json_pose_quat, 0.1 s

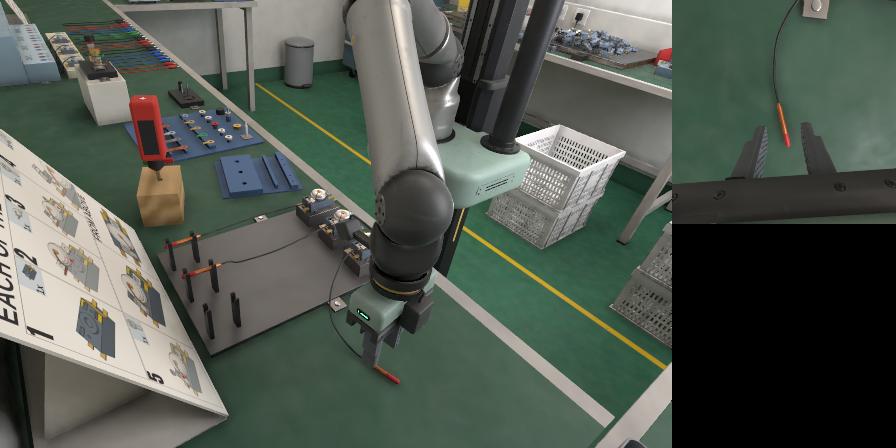R 492 404 47, 0 0 -100, -98 -19 0, 33. Base. Camera 772 632 503, -50 -63 -60, -82 57 8
{"arm": {"position": [0.492, 0.404, 0.047], "rotation": [0.001, -0.771, 0.637, 0.000], "gripper": 0.033}, "base": [0.000, 0.000, 0.000]}

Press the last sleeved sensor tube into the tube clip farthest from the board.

{"arm": {"position": [0.490, 0.403, 0.057], "rotation": [0.001, -0.718, 0.696, 0.000], "gripper": 0.073}}
